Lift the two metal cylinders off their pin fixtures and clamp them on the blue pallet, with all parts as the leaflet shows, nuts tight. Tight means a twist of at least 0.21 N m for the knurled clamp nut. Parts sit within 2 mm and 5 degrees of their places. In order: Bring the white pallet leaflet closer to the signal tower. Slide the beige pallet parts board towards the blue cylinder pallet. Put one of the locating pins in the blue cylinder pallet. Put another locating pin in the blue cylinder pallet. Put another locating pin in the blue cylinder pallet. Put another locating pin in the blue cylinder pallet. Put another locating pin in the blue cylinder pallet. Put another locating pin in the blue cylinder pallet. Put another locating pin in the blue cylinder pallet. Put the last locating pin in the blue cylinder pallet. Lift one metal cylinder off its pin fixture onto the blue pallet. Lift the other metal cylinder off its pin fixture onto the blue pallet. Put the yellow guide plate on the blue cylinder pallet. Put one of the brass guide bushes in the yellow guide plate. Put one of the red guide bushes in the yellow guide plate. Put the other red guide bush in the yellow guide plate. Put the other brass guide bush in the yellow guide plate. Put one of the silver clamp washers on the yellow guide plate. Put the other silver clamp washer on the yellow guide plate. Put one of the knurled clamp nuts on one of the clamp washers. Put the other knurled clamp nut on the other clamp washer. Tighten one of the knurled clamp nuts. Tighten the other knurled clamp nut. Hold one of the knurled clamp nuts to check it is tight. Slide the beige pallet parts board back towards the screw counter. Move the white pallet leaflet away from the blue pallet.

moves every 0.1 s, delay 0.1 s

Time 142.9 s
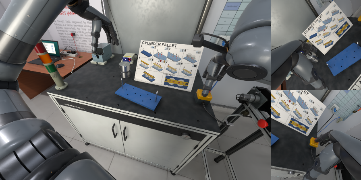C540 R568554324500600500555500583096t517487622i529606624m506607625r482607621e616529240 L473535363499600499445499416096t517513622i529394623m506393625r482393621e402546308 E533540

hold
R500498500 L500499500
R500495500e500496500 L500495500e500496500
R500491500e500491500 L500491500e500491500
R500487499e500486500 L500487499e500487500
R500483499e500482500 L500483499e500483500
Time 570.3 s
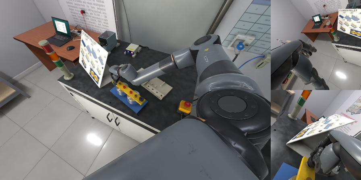C554 R467637380480595522436470571000t523544581i524549624m506544575r487540566e571558336 L372532270501600499547499412096t517513622i529394623m506393625r482393621e387543181 E472554

R523500497
R508499497
R499500499
hold
hold
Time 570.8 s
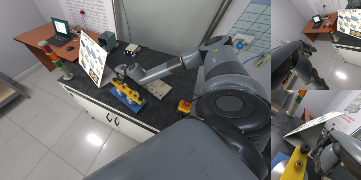C554 R475637381480595523437470571000t523544581i524547624m506544575r487540566e576557334 L372531270500600499547499412096t517513622i529394623m506393625r482393621e386543182 E472554

hold
hold
R502500500
L499500499
hold
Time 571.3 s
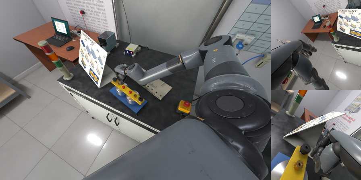C554 R475637381480595523437470571000t523544581i524547624m506544575r487540566e576557333 L372531270500600499547499412096t517513622i529394623m506393625r482393621e386543182 E472554

hold
hold
R497499486e499495501
R492498474e496497502
R484499476
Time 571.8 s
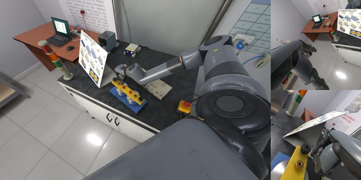C554 R474637379480595522436470571000t523544581i524547624m506544575r487540566e576556333 L372531270500600499547499412096t517513622i529394623m506393625r482393621e386543181 E472554

R473499485
R473499503i500502501
R478499519i500502501
R495500528i500503501 L498501502
R513501526i500503501 L501500503
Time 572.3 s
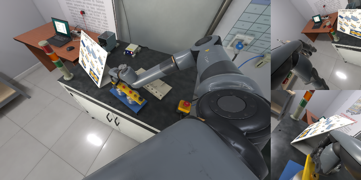C554 R465637376480595522436470571000t523543581i523545623m506544575r487540566e570558337 L372532270500600499547499412096t517513622i529394623m506393625r482393621e386543182 E472554

R525501512e514494496
R529500497i500501500e521493493 L505498500
R519499482i500498499 L503499499
R505499473
R486499476i500497499 L498500498
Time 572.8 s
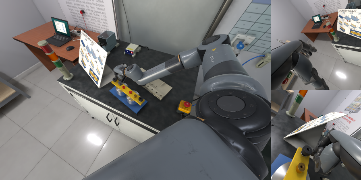C554 R474637378480595523437470571000t524544581i524550625m506544575r487540566e575556333 L372531270500600499547499412096t517513622i529394623m506393625r482393621e385543181 E472554

R472500485i500501500 L497500497
R472500503i500502501 L496501498
R478499519i500502501e479502507
R495500528i500503501e492497503 L499501502
R513501526i500503501 L501500503
